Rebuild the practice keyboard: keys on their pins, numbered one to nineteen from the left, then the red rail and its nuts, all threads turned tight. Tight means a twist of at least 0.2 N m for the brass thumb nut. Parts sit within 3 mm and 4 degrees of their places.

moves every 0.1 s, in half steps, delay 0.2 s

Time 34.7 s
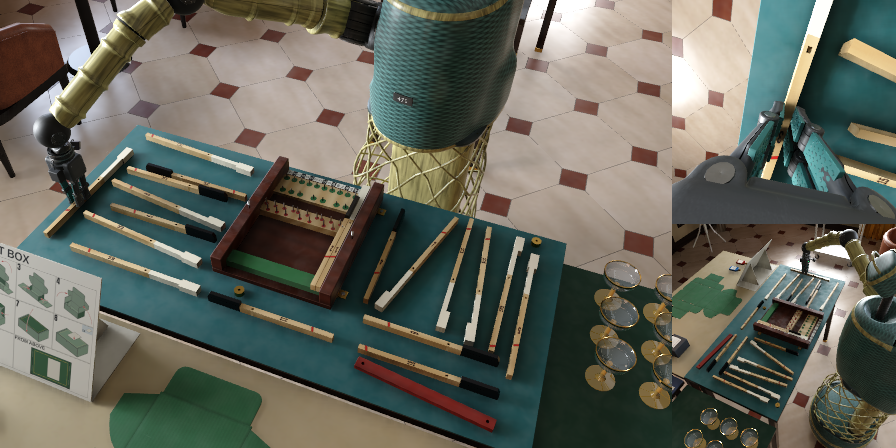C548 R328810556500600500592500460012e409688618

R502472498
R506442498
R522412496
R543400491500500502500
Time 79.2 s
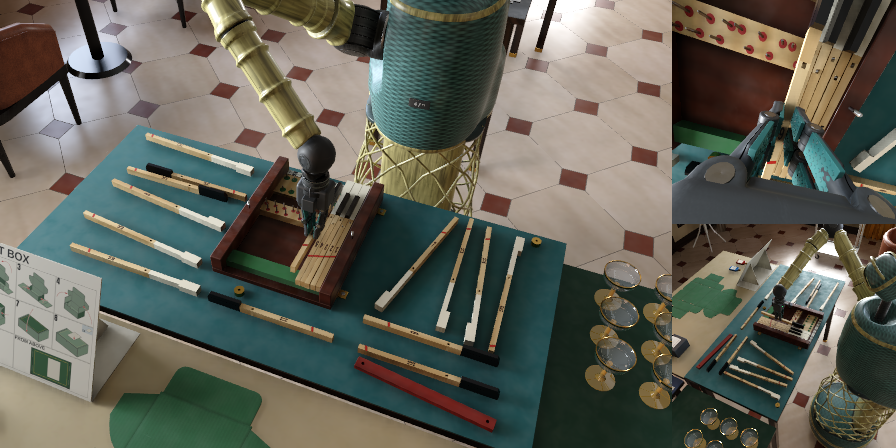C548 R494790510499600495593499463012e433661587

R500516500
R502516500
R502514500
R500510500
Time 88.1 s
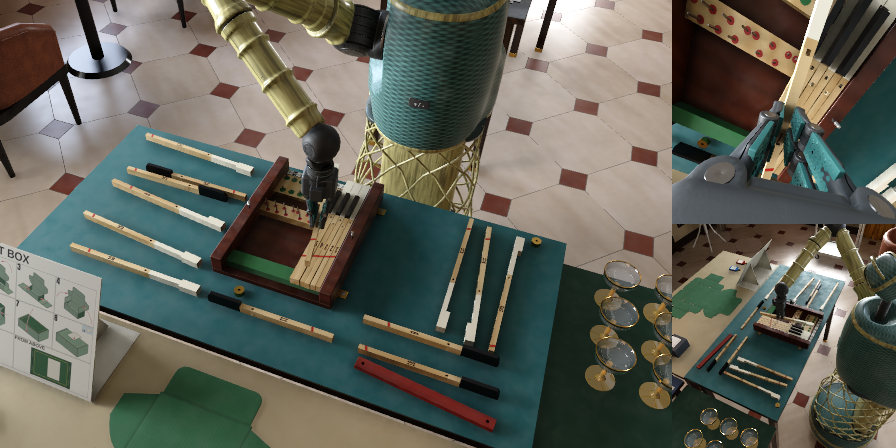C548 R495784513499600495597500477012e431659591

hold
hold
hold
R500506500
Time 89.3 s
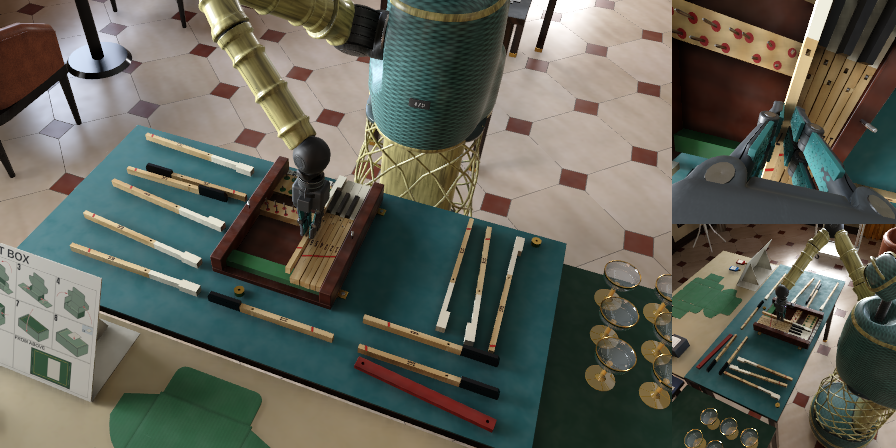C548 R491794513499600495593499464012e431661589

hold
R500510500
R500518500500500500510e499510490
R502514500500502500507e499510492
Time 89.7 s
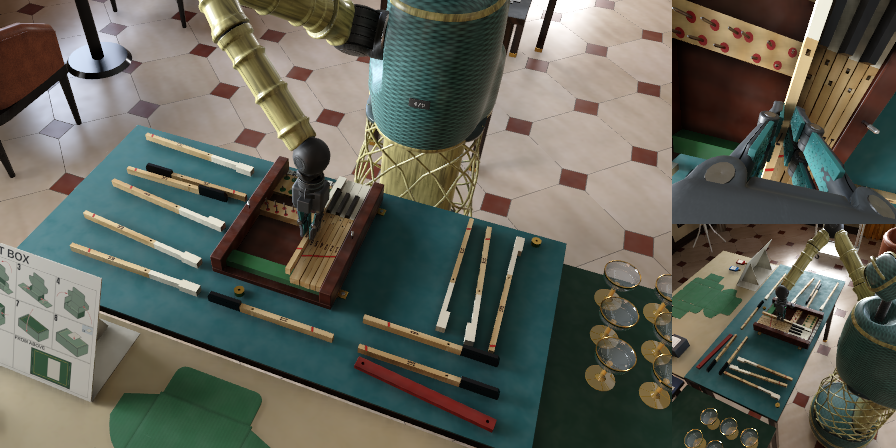C548 R491794513499600495593499464012e431661588

hold
hold
R500496502500500500507
R492480503500504500500
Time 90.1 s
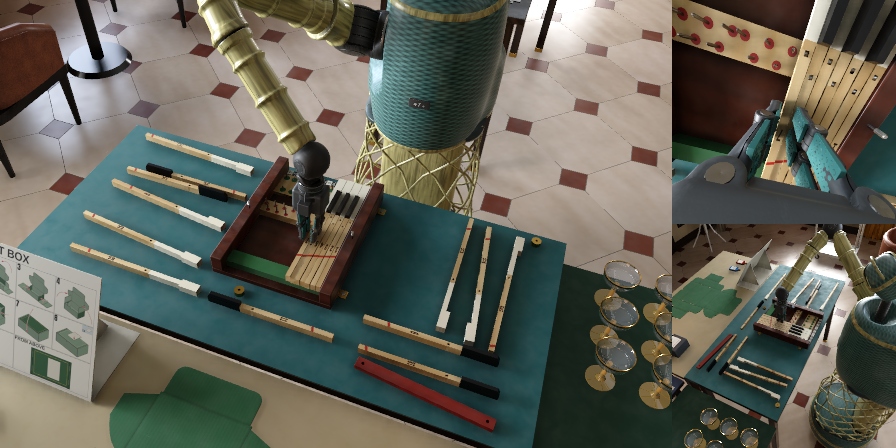C548 R491797513499600495593499463019e431663587

R477462508500510500500
R448458523500522500500e472488564
R419466537500536498500e458496585
R401478543502544498500e454502593
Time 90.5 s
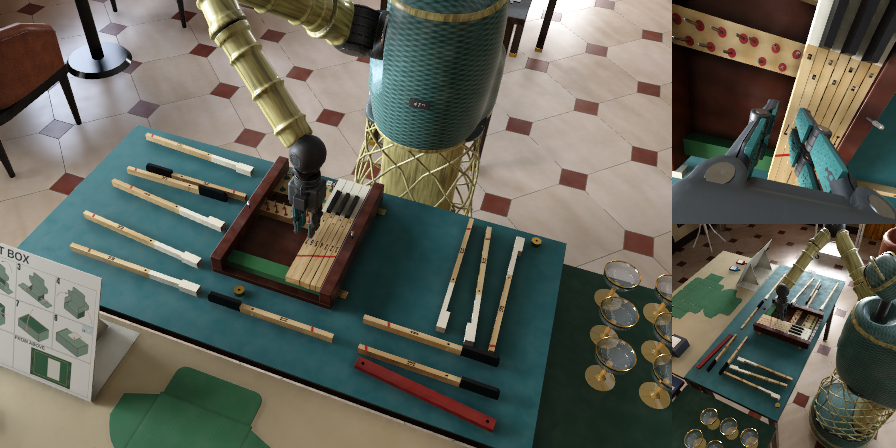C548 R488791515499600495591499458026e430661591

R391486545502550498500e455508595
R387492546502552498500e457512597
R384494550502552498500e461516598
R384498550502552500500e468518592
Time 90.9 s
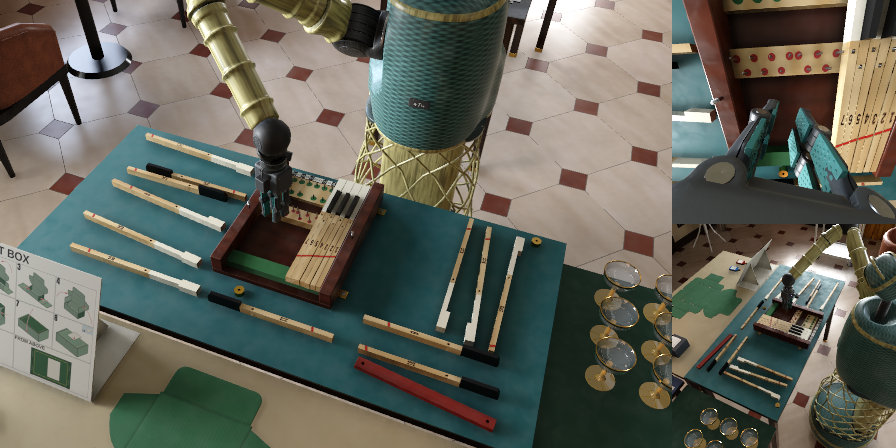C548 R466787524500600496571497430026e420661611

R384500548502554500500e472520588
R382498548502554500500e476520583
R384498548502552500500e481518577
R386500548504552502500e485518569
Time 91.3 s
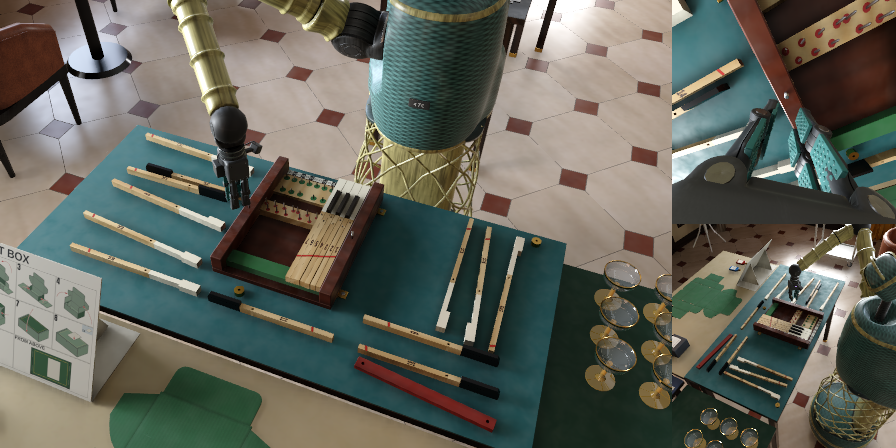C548 R440787534501600497539497408026e411666632

R386500548504552502500e490518563
R389500546502550500500e494514558
R391502547502550500500e497512548
R395510545504548502500e496514536
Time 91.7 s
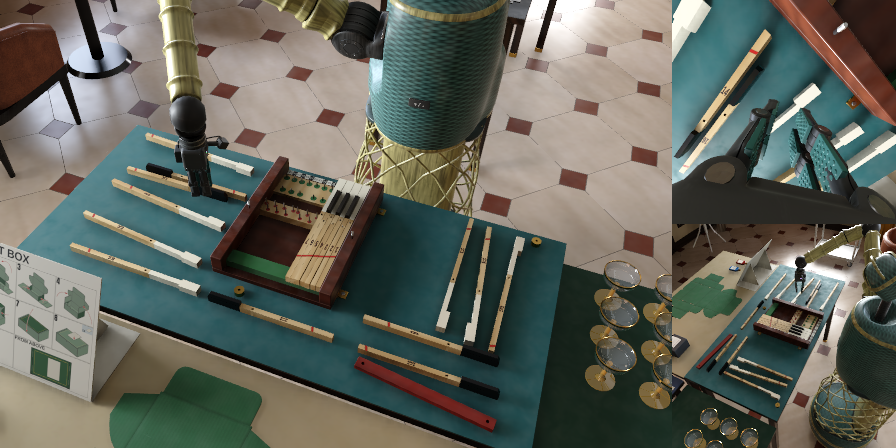C548 R413787545501600498497498400026e407672653

R399516541504546502500e496512526
R407528538502542502500e495512516
R420538533502536502500e494514506
R446546524502524502500e490520495
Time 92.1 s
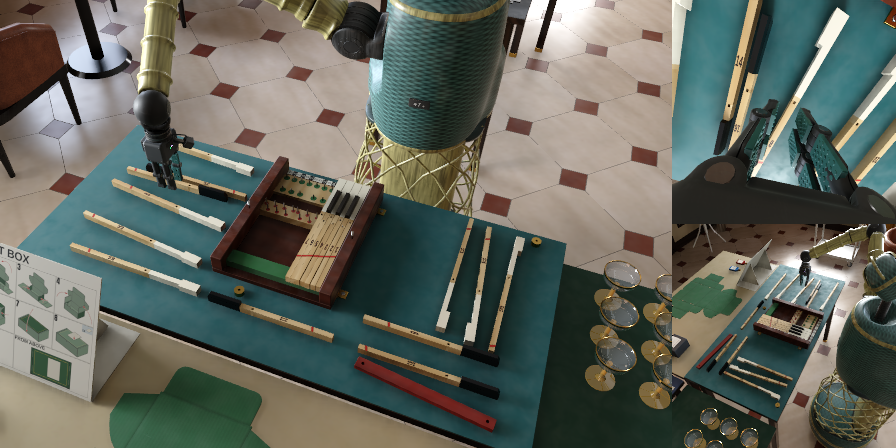C548 R391791554501600499463500407026e405676660

R471548512502512502500e491520489
R488528503e495510490
hold
hold
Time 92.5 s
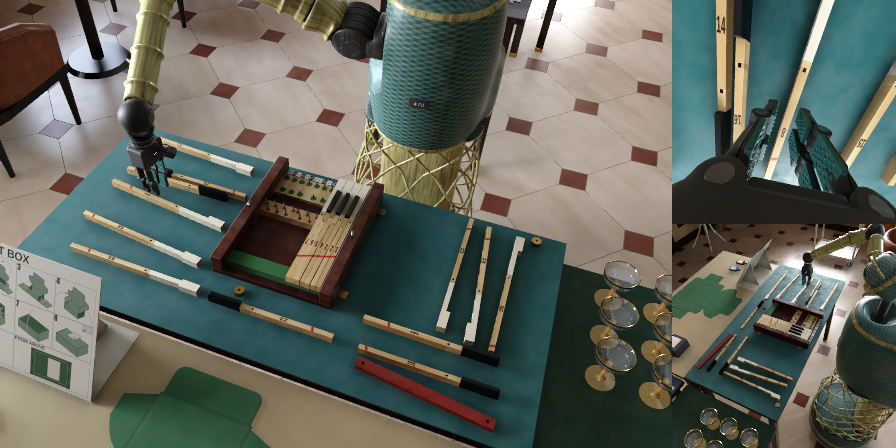C548 R383800557501600500453501412026e403680659

hold
hold
R504500498
R496510498
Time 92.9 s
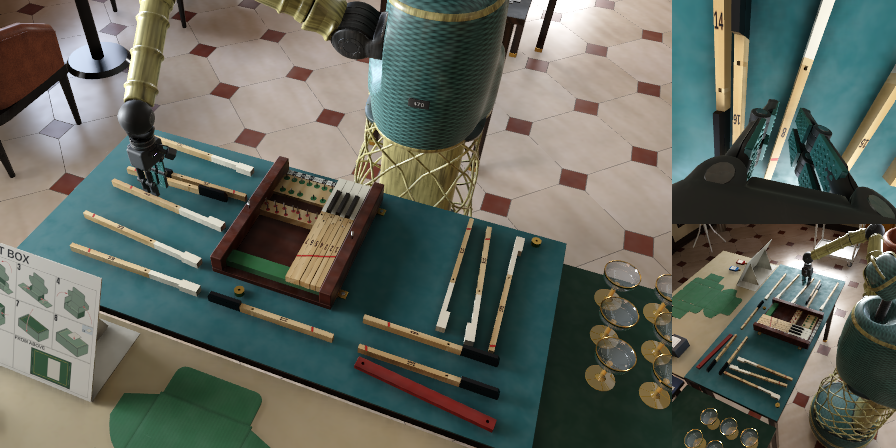C548 R383800557501600500453501412026e403680659

R482528497500502502500
R478542498e489524487
R486542499e489526491
R498530500e492518493
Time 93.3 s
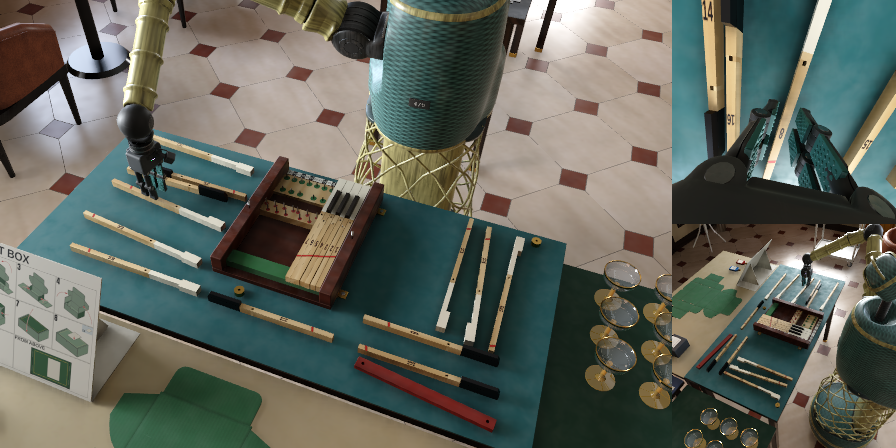C548 R380806557500600501452500412026e402683656

hold
R502500498
hold
R504498500500500500474
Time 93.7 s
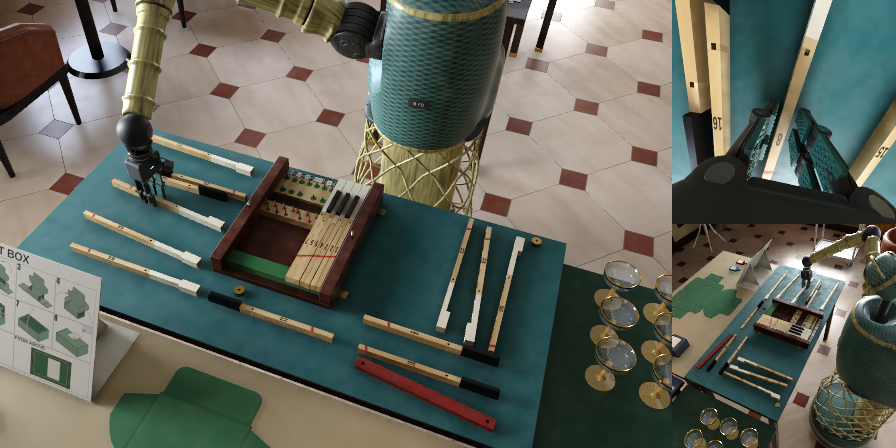C548 R379810557500600500452500412026e401685655

hold
R502498500
hold
hold
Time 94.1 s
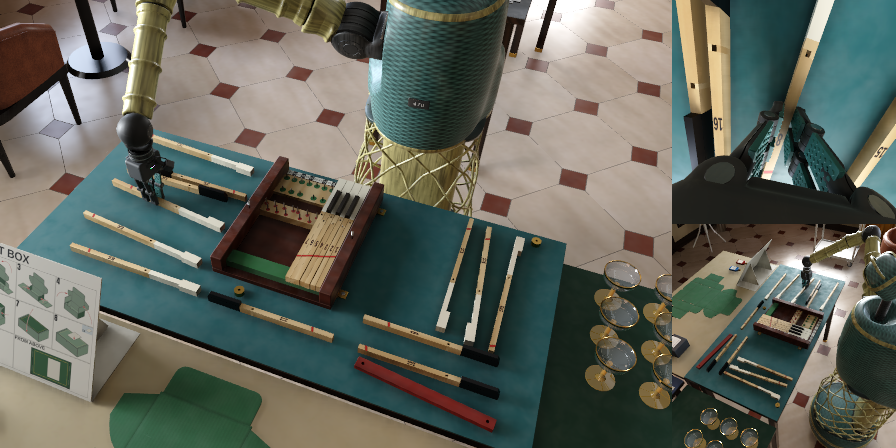C548 R379810557500600500452500412012e401685655

hold
hold
R502472500
R502442500e511476519
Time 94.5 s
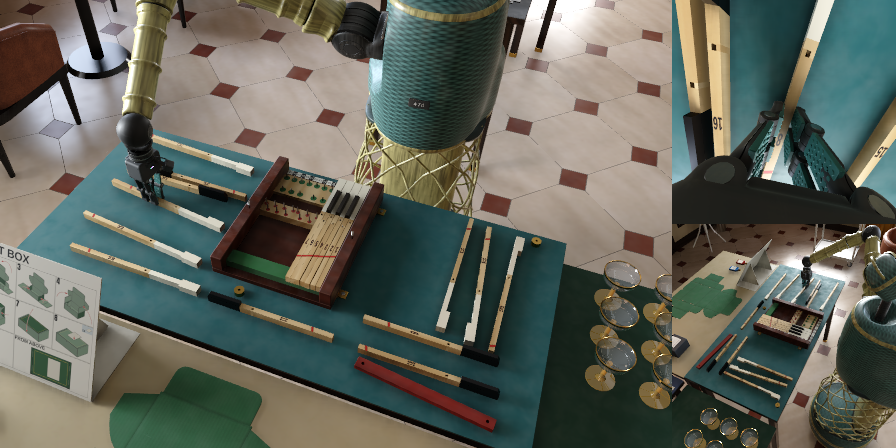C548 R379810557500600500452500412012e401685655

R504416498e514468525
R510408499500498500500e518462523
R535410488500486500500e519462515
R566422474500472500500e518468505
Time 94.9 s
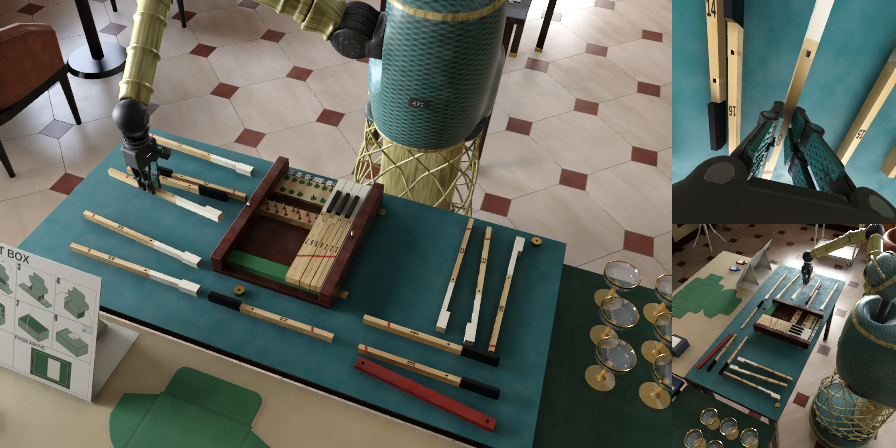C548 R379797557500600500452500412012e403680658

R593454462502460500500e509478489
R609484455500452500500e502490472
R615500454500448500500e500494464
R615502456498448500500e501496460
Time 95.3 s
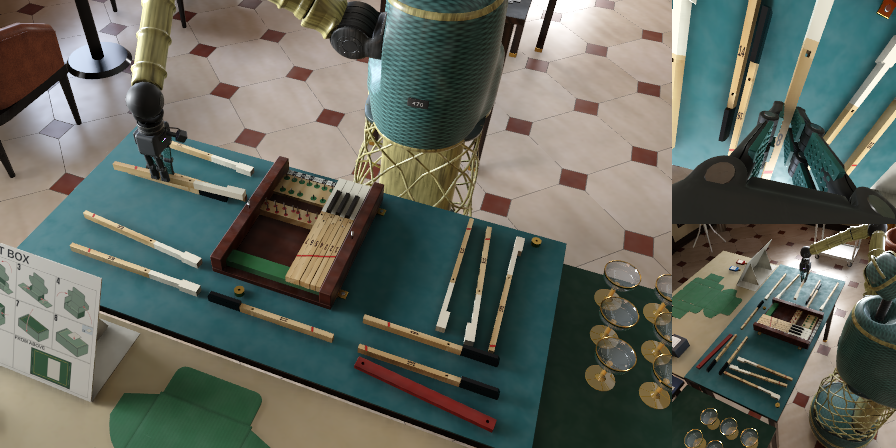C548 R398783549499600500479499402012e407671657

R613502456498448500500e503492452
R613502454498448498500e506488442
R616502452498448498500e508486436
R618500452498448500500e513482431
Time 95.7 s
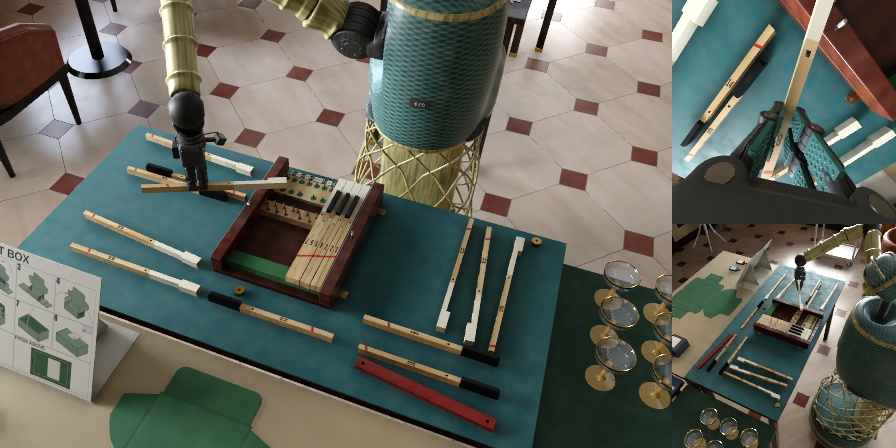C548 R420784541498600499513499401012e408669649

R620500452498448500500e519482423
R618500452498448500500e524482419
R615500454498448500500e526482418
R615500456498448500500e530482416
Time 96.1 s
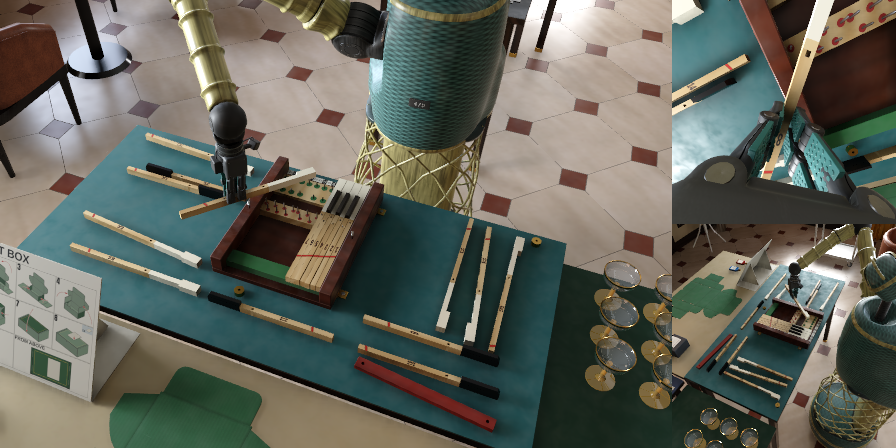C548 R448784530498600497554499416012e414663628

R615500454498448500500e536486412
R615502454498450500500e540490411
R609506455500452500500e540494413
R595512460500458500500e538498418
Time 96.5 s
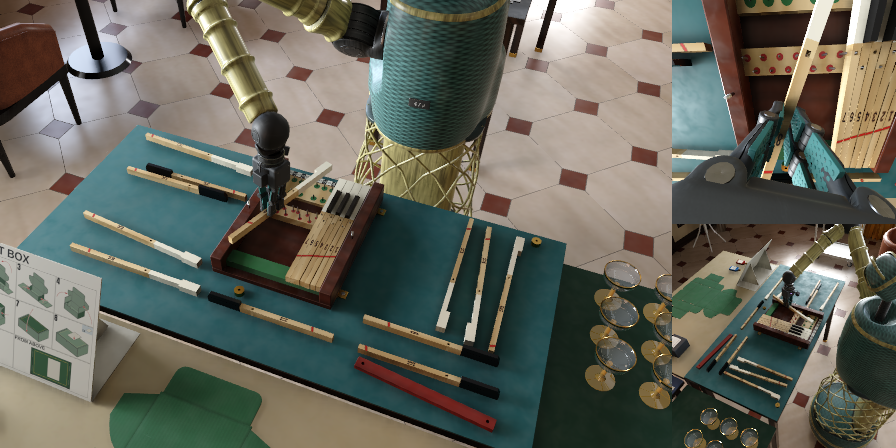C548 R470784522497600496579499439012e420660614

R566526472498470500500e524508436
R535536486498484498500
R512526495498494498500
hold
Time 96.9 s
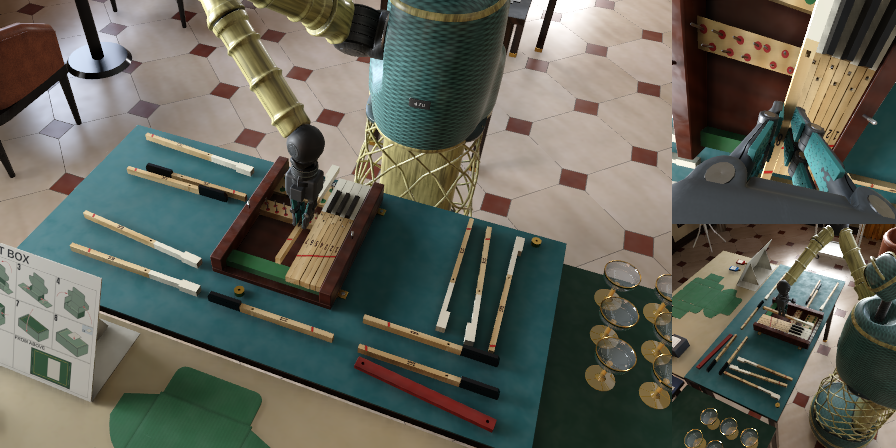C548 R488788515497600495593501462012e429659596

R502498498
hold
R500502500
R498510502
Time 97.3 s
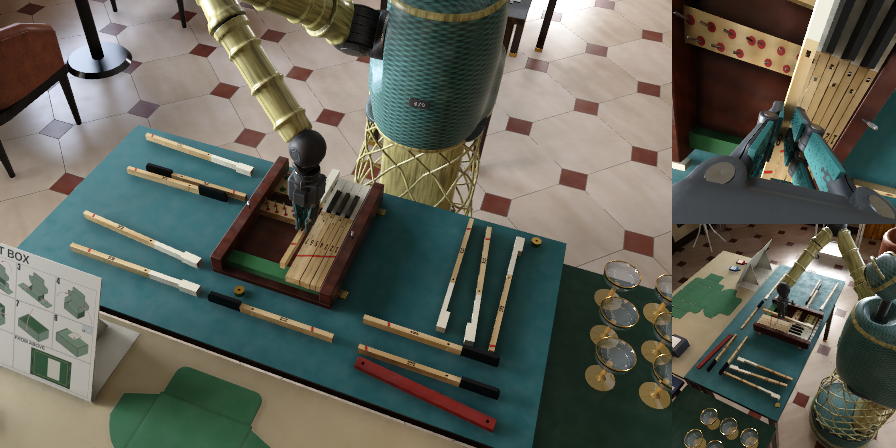C548 R489790515498600494593499463012e429660593

R500516500
R500520500
R500520500
hold
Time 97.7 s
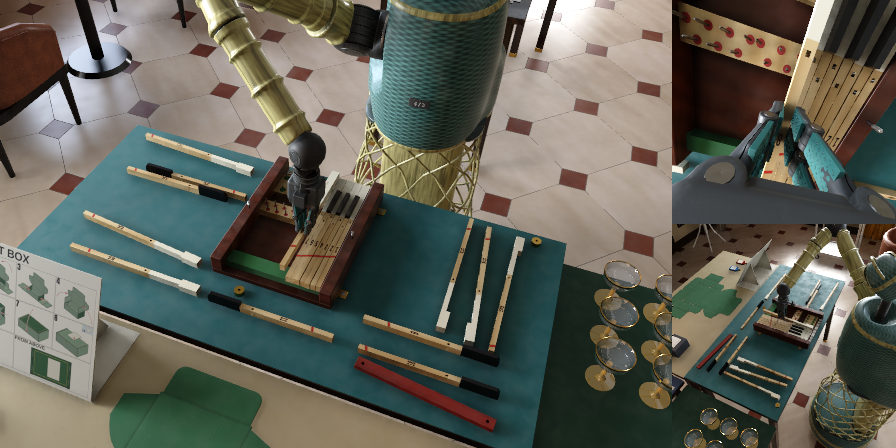C548 R488792515498600494593499463012e429661592

R502502500
hold
hold
R500508500
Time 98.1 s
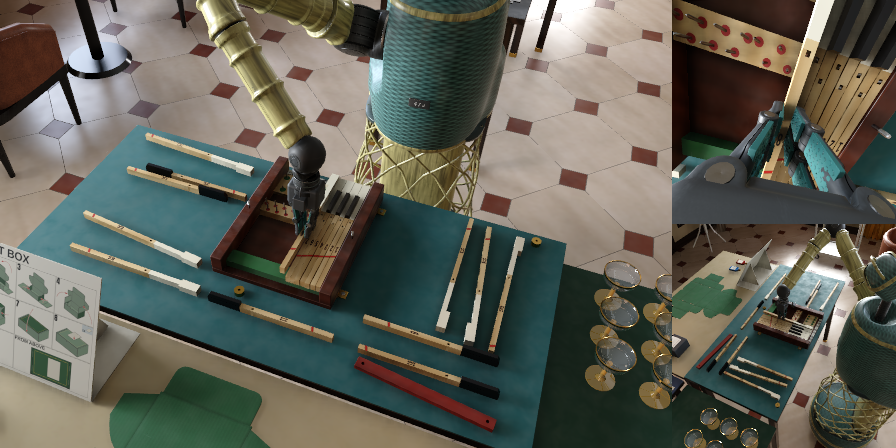C548 R488794515498600494593500463012e430661591

R500516500500500500510
R502512500500500500507
hold
R500500500
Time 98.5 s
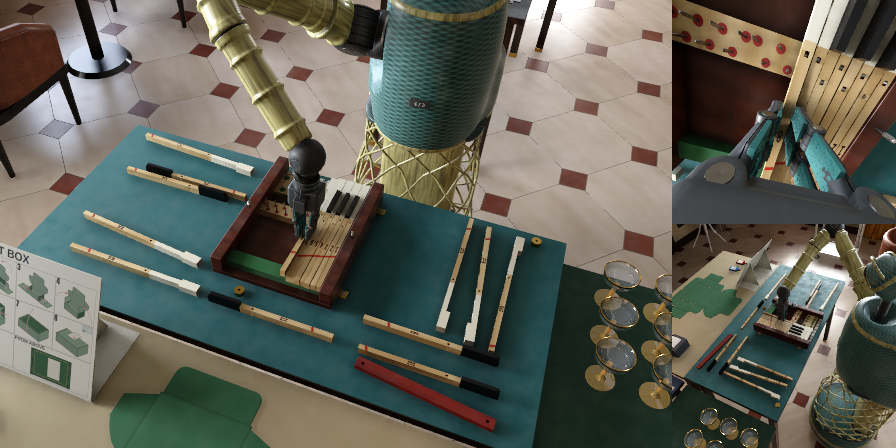C548 R488797515498600494593500464021e430662589

R500496500500500500507e494506504
R504480496500502500500
R513464489500508498500
R537468464500522498500
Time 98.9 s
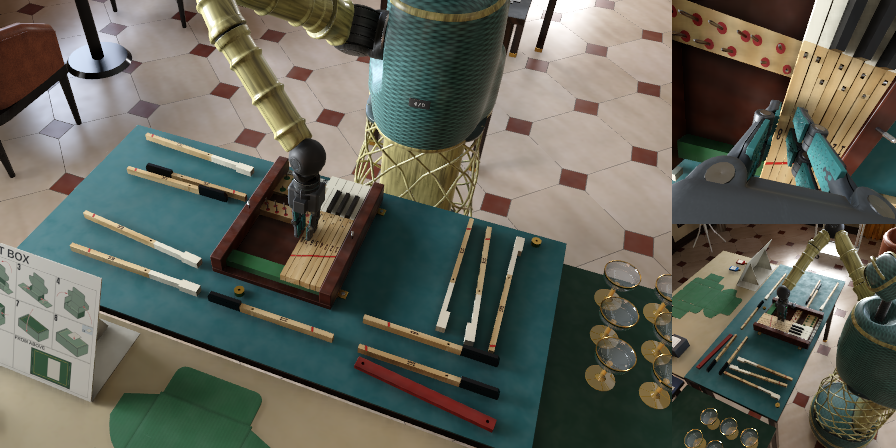C548 R489795515498600494593499463026e430662590

R558484442502536498500e556486438
R575496423502546498500e572490417
R582498417500552498500e582494411
R584498416500552498500e586496414
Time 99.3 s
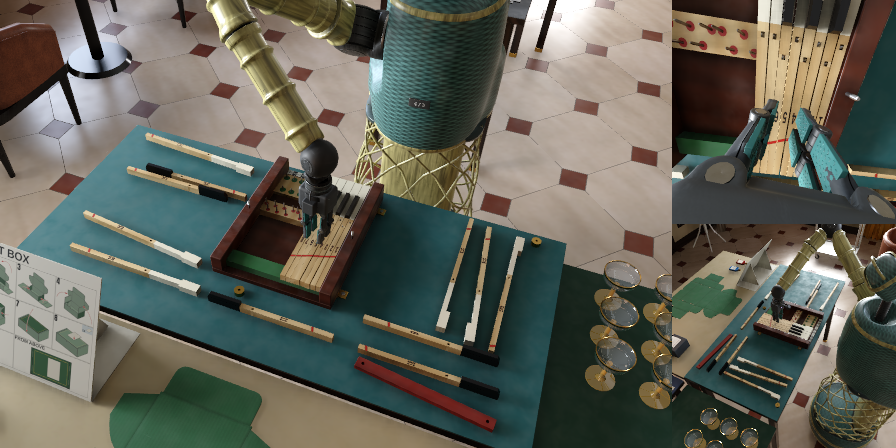C548 R500791503499600496581499441026e441659579

R586500414500554498500e590500418
R584500414498554498500e591504424
R584500414498554498500e591508430
R586498414498554498500e593512432
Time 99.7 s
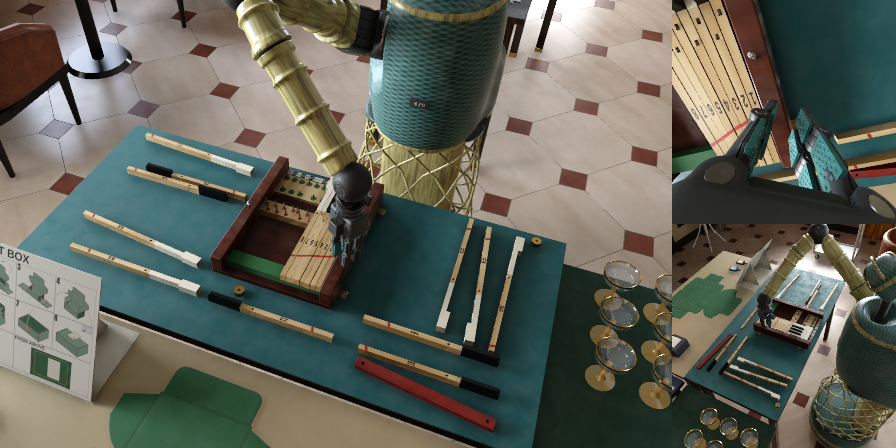C548 R518791485499600498551499414026e461659561

R586500416500552498500e593516436
R584500416500552498500e594520440
R584500416498554498500e594524446
R582500415498554498500e594530450
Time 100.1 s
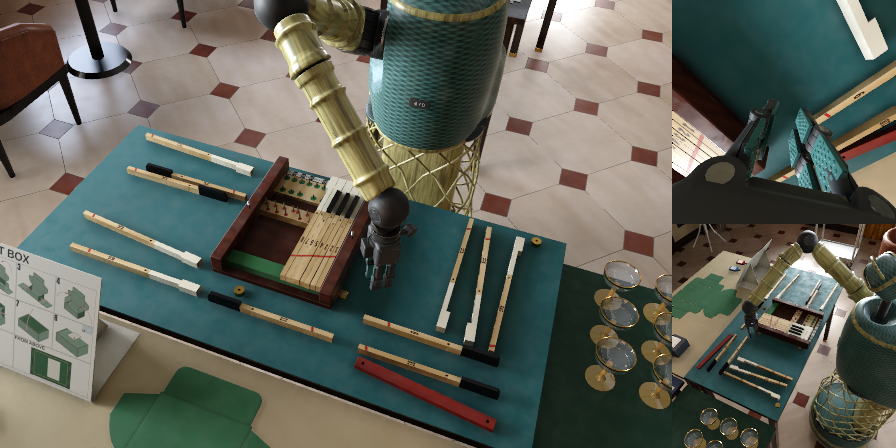C548 R537791467499600500513500401026e482662547

R580502417500552498500e593536452
R573514423500548500500e587542454
R563526434498540500500e577546459
R537540460498524500500e548540471
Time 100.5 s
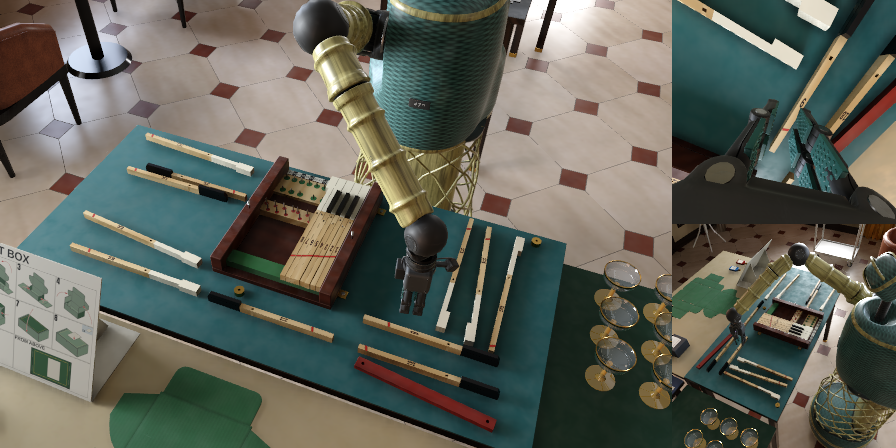C548 R554792449500600501474501403026e502671536

R513546485498510500500e519532481
R500532498
R500512500
hold
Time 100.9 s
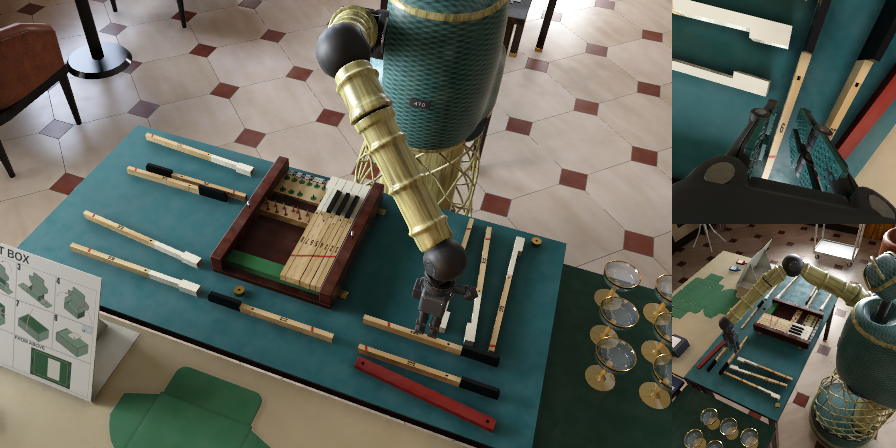C548 R560800444500600501463501407026e509678531

hold
R484516503498502500500
R472534504
R478542502
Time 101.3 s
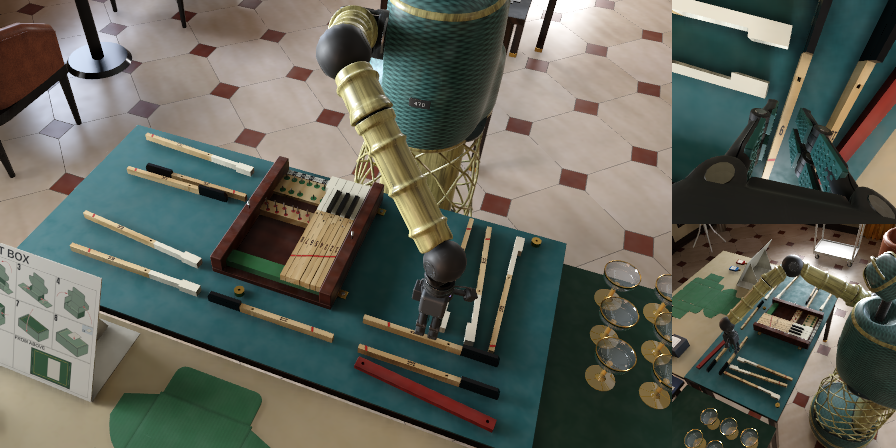C548 R560800444500600500463500407026e509678531

R488538501
R498524502500500502500e498516494
Re498506498
hold
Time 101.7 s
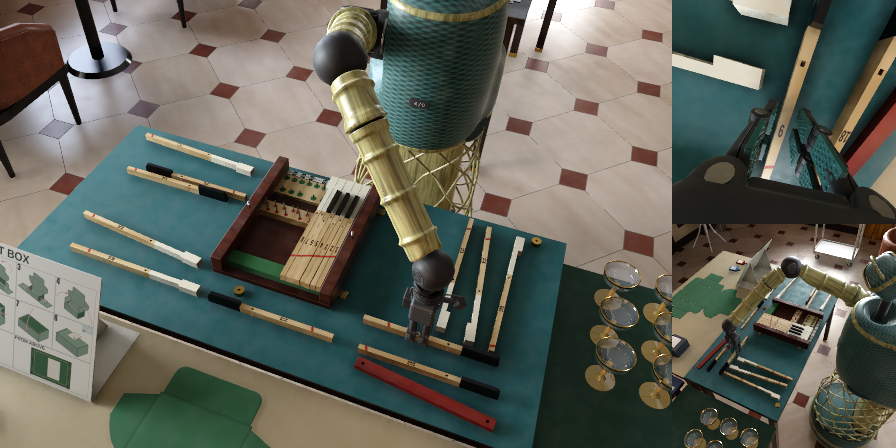C548 R556809444500600500463500407026e507682530

R500498500500500500474
hold
hold
hold
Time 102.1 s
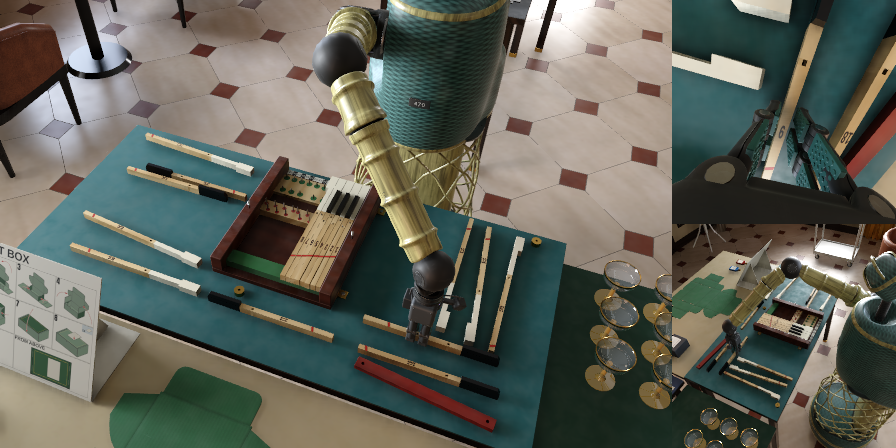C548 R555809444500600500463500407012e507682530

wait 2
R500476500
R498448502
R489420511500494500500
R478408525500486500500e463440538
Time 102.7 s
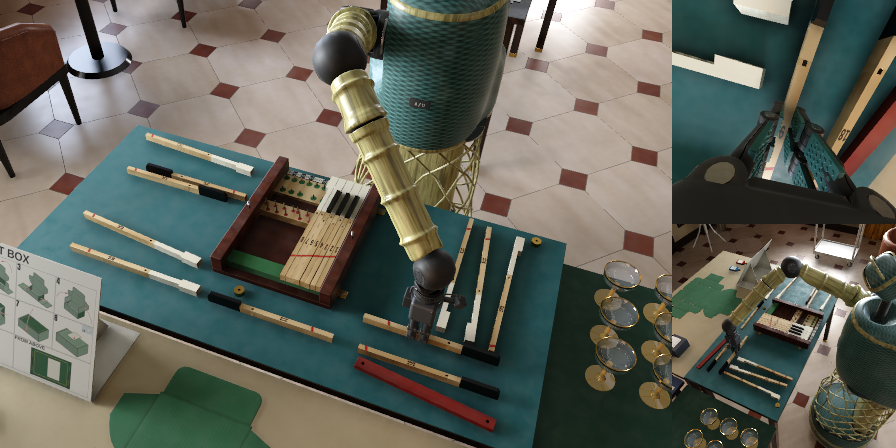C548 R555804444500600500462500407012e507678531

R457410541500474500500e439436548
R440426558500462500500e422438555
R429446569500454500500e412446558
R423462577502450500500e404458560
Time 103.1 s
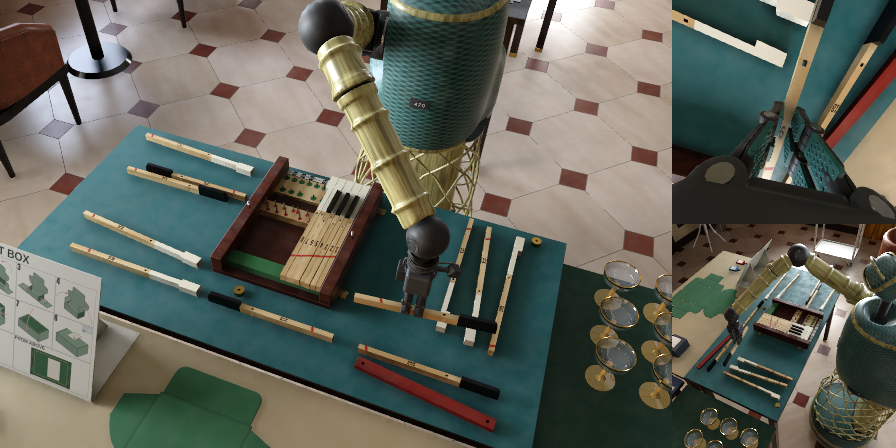C548 R547786453500600498481498402012e495664542

R416478582502446502500e400468561
R414488584502446502500e399478563
R414496584502446502500e399486565
R414498584502446502500e401492569
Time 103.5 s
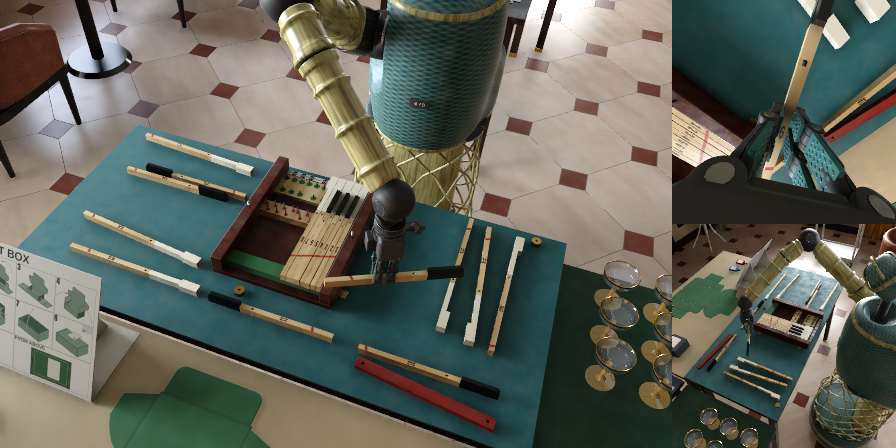C548 R529780470499600497520497402012e474656555

R414500584502446502500e403498574
R414500584502446502500e404502578
R414500584502446502500e406506582
R414502586502444504500e406512586
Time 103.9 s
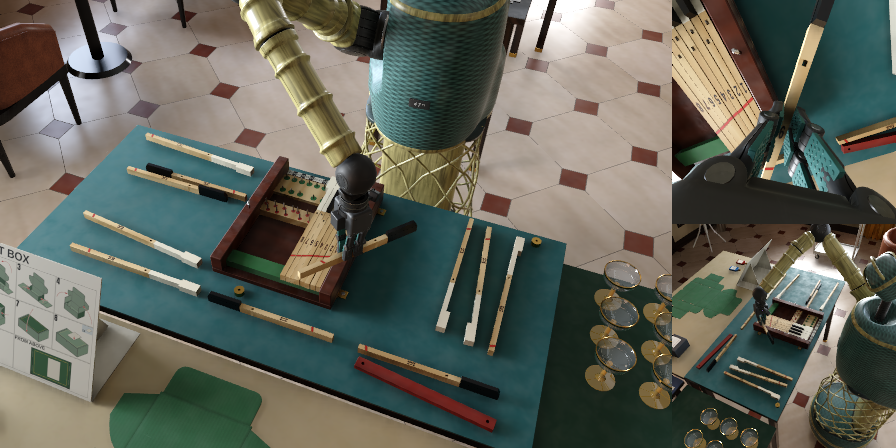C548 R511779488499600496557497418012e452655571

R416504584500446504500e410518588
R420508579500448504500e418520587
R429518569502454502500e431526575
R442532558502464502500e446530556
